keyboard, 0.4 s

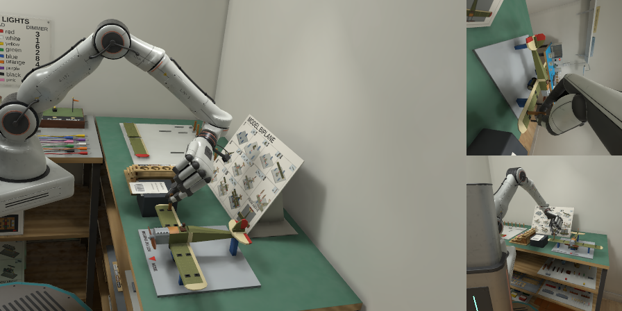R -75 679 1274, -64 70 -32, 36 -11 -93, 0, tips 21 53 175, 23 78 178, 9 64 89, -15 61 79, -31 59 72. Base. Camera 793, 6 38 92, 99 -16 0

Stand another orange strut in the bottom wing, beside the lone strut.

> z5 thumb 0 -6 1 index -1 6 0 middle -1 -2 13 ring 0 -3 11 little 0 -3 8
